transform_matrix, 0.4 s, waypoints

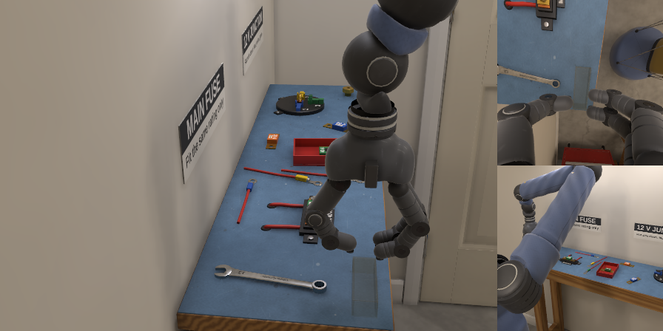R 611 196 77, 0 0 -100, -100 -6 0, 22, tips 0 -23 159, 15 22 160, -15 21 160. Camera 617 902 550, 19 -88 -44, -98 -19 -3
matrix: 0.063 -0.998 -0.004 0.611 -0.998 -0.063 0.002 0.196 -0.002 0.004 -1.000 0.077; gripper: 0.022; thumb: 0.000 -0.023 0.159; index: 0.015 0.022 0.160; middle: -0.015 0.021 0.160

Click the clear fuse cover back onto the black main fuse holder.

matrix: 0.031 -0.999 -0.008 0.608 -1.000 -0.031 0.005 0.196 -0.005 0.008 -1.000 0.077; thumb: 0.000 -0.024 0.159; middle: -0.015 0.022 0.160
